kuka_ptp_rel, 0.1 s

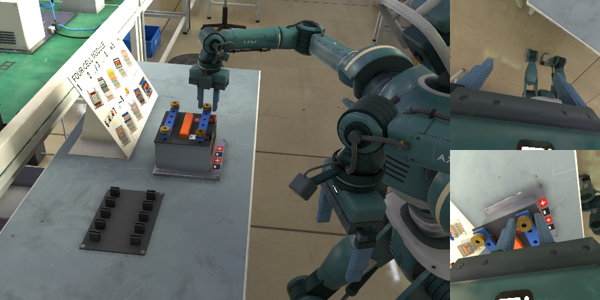R joints 76 82 -73 92 -93 92 126, 414 -505 150, 2 -1 -100, -90 44 -3, 34. L joints -14 128 38 121 131 -86 47, 328 257 330, 0 0 -100, 0 -100 0, 110. Torso joints 378. Base. Camera 600 699 824, -17 -81 -57, -98 17 4

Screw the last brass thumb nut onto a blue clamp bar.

R: PTP_REL {A1 2.13, A2 0.22, A3 -2.80, A4 -0.32, A5 0.81, A6 -0.83, A7 -12.27}
L: PTP_REL {A1 -0.12, A2 -0.09, A3 -0.13, A4 0.28, A5 -0.23, A6 0.29, A7 0.12}
SET_torso({t1 2.1})
